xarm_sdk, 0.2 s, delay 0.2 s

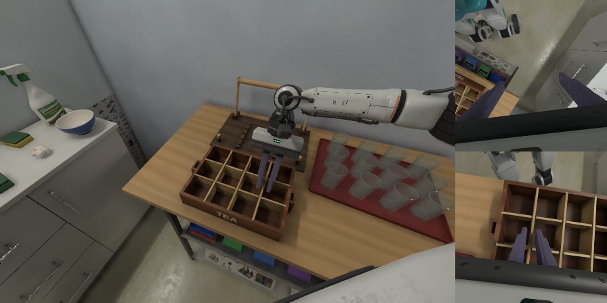R 406 -220 60, -31 26 -91, 64 77 0, 20. L 338 330 322, 0 0 -100, 0 100 0, 128. Base. Head -17 46. Camera 147 -24 520, 67 -21 -72, -30 -96 0
right.set_servo_cartesian([405.8, -219.5, 59.8, -179.9, -24.1, 140.3])
right.set_gripper_position(132)
left.set_servo_cartesian([337.5, 330.2, 322.0, -180.0, 0.1, -179.9])
left.set_gripper_position(850)
base.move(0.0, 0.0, 0.0)
head.move(-17.2, 45.7)

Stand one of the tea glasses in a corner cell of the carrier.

right.set_servo_cartesian([398.8, -280.9, 102.6, -179.3, -17.4, 133.8])
right.set_gripper_position(398)
left.set_servo_cartesian([337.3, 330.3, 322.1, -180.0, 0.1, -179.9])
base.move(-0.3, 0.0, 0.0)
head.move(-17.0, 45.7)
